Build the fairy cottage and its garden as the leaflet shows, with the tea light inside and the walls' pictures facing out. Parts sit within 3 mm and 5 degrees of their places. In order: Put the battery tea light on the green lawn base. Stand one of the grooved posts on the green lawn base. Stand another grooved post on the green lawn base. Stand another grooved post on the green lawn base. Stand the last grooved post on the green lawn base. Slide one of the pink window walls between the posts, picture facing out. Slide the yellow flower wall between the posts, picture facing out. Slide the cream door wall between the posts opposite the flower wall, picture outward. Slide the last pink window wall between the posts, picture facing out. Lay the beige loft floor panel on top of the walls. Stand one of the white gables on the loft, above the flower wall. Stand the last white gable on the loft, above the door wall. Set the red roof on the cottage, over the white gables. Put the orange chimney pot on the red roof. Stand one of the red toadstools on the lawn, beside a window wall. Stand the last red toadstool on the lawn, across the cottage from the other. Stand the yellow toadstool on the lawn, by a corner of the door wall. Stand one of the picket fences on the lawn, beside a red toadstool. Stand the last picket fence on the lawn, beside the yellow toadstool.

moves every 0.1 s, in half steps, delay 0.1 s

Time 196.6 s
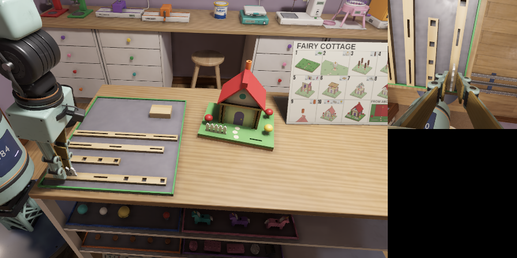C541 R411632359484599501494500400022e405432364

R500500500500500500478
hold
hold
hold
hold
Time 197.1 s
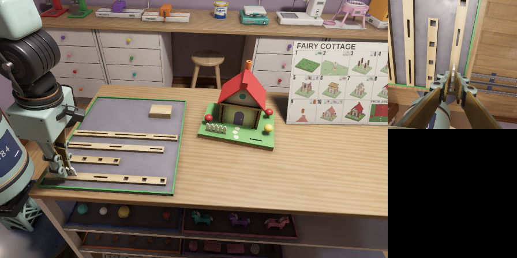C541 R411632359484599501494500400008e405432364

hold
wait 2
R500492500
R500480500
R500468500
R502462500
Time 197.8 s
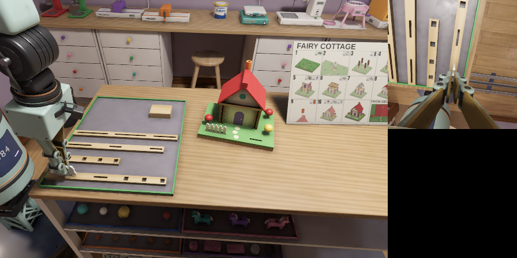C541 R411629359485599501494500400004e403430365

R516462503
R533466508
R559470516
R581470522500502502500
R600472527500504500500
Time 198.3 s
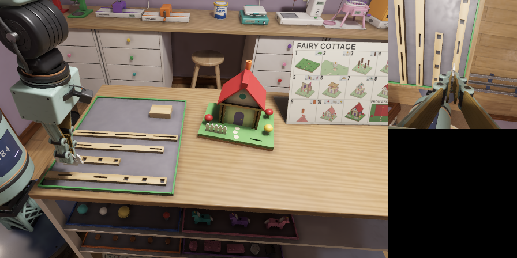C541 R420619362484599500494499400004e395425371

R612476530502504498500
R618482531502506498500
R620486531
R620488533502504496500
R620490531502506494500
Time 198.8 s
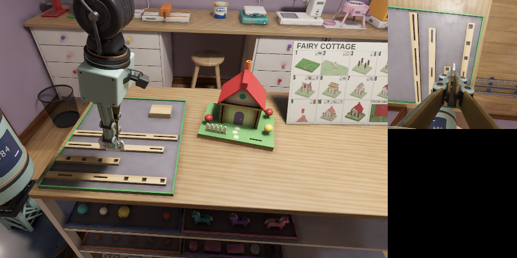C541 R451613370482598500490499401004e403429378

R620492531502506496500
R620496531502504496500
R620498533502504496500
R620500533502506494500
R622502533500506494500
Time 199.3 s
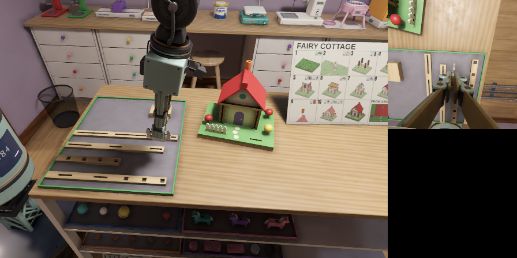C541 R483611378482598502485499401004e418439383

R620504531500506494500
R620506531
R620508531502504496500
R622512533502506496500
R620514531500506496500
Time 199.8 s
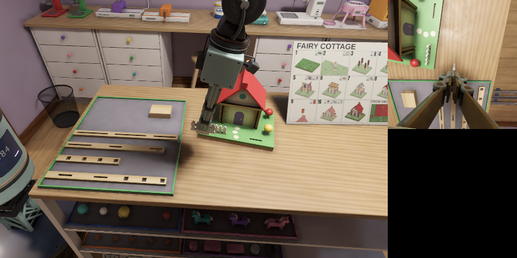C541 R515611387482598503481499402004e435454387

R620518531500506494500
R620520533
R612524530500504494500
R602528527500504494500
R585532522502504494500
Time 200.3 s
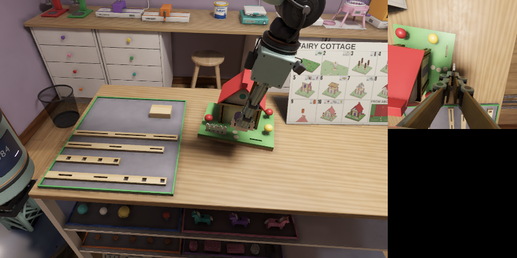C541 R546615395482598503477499403004e453478392

R565532517
R539528509
R522524506
R508516503
hold
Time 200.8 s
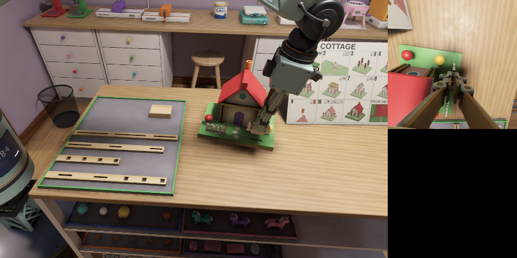C541 R558622398484599504476500403004e462494394

hold
R500500498
hold
hold
R500510500
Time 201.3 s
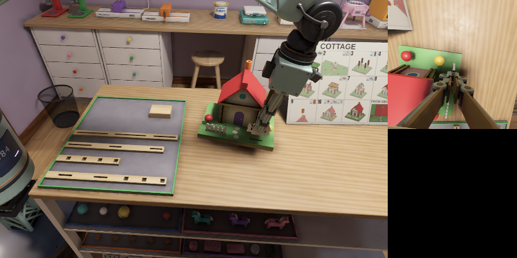C541 R558622398484599504475501403004e462494393

R500518500498500500500
R500524500
R500522498498500498500
R500516498
R500508500
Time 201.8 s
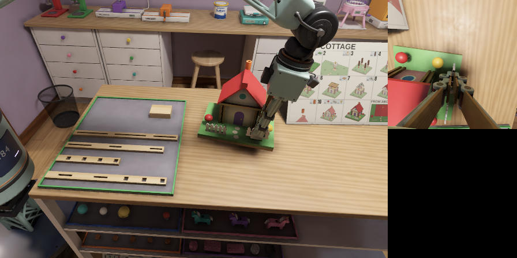C541 R558627398485599503475499403004e463496394

R502506500
R500508500
R500510500
R500510500
R500508500
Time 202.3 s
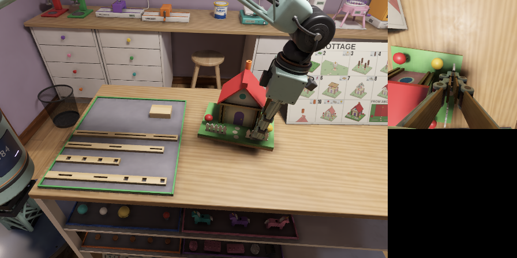C541 R558629398485599503475500403004e463496394

R500508500
hold
hold
R500502500500500500510
R500502500500500500508
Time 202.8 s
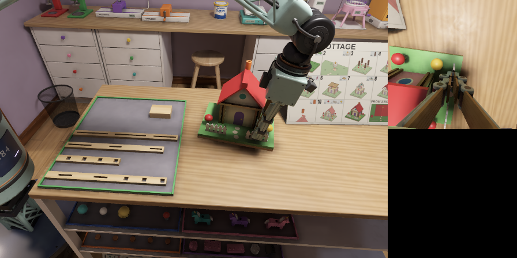C541 R558630398485599503475500403004e464497394

hold
R500502500
hold
hold
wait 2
R500482500
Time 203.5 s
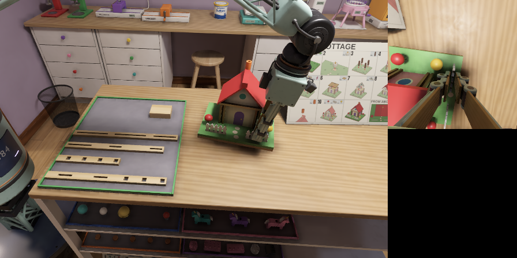C541 R558631398485599503475500403014e464497394

R500466500
R498454500
R496458498
R486458495
R471458492
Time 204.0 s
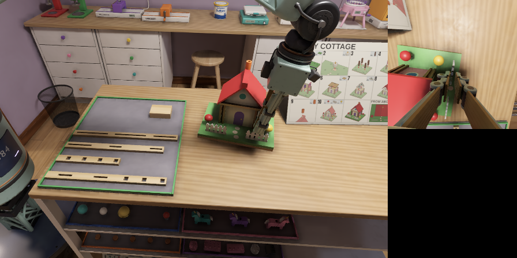C541 R557621398485599503475500403014e462492394

R445452490
R422446490500500500526
R402440499
R393442510
R390446528
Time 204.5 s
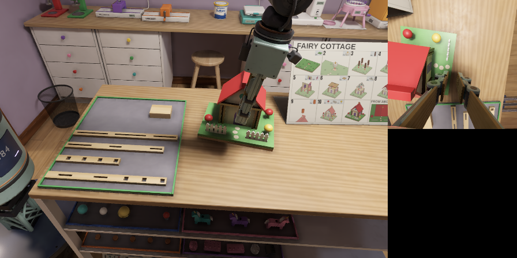C541 R538608396487599504475500403031e448470393

R392450546500500506500
R401456565
R410462576
R422470587
R433478591502500506540
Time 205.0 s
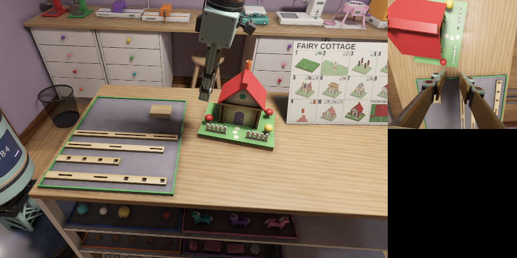C541 R511596412488599503475500403040e427446400

R450492583
R463500568
R476508548502500504500
R484510531
R493508516
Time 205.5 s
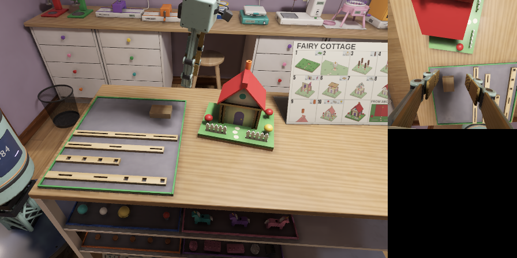C541 R500595430486599502475499403079e419440410

hold
hold
hold
hold
hold
